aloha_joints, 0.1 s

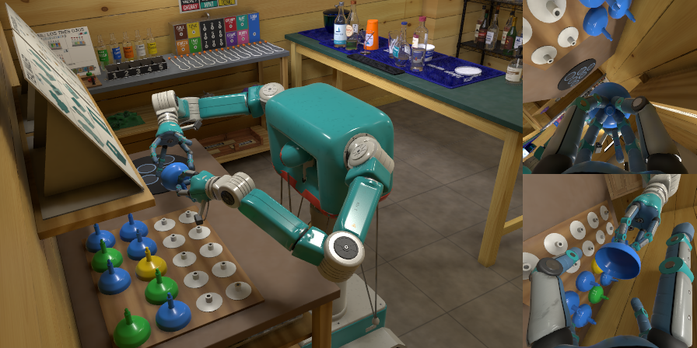R joints 74 47 -38 101 96 -62 46, 513 -36 230, 21 81 -55, 88 8 46, 100, tips 0 -57 123, 95 0 110, 0 56 123, -95 0 110. L joints 57 52 -33 112 -93 40 84, 521 65 208, 38 -88 -27, 92 40 -2, 10, tips 0 12 122, 12 0 123, 0 -12 123, -12 0 123. Torso joints 319. Base. Camera 803 1174 871, -37 -79 -49, -89 45 -5
[1.002, 0.902, -0.583, 1.956, -1.630, 0.704, 1.465, 0.08, 0.000, 0.012, 0.122, 0.012, 0.000, 0.123, 0.000, -0.012, 0.123, -0.012, 0.000, 0.123, 1.299, 0.825, -0.663, 1.770, 1.678, -1.077, 0.806, 0.79, 0.000, -0.057, 0.123, 0.095, 0.000, 0.110, 0.000, 0.056, 0.123, -0.095, 0.000, 0.110, 0.319, 0.000, 0.000, 0.000]

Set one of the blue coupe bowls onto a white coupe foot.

[1.002, 0.901, -0.583, 1.955, -1.628, 0.705, 1.463, 0.00, 0.000, 0.004, 0.118, 0.000, 0.000, 0.116, -0.001, 0.002, 0.115, 0.002, 0.000, 0.116, 1.298, 0.818, -0.665, 1.764, 1.675, -1.072, 0.803, 0.79, 0.000, -0.057, 0.123, 0.097, 0.000, 0.108, 0.000, 0.057, 0.124, -0.097, 0.000, 0.108, 0.319, 0.000, 0.000, 0.000]
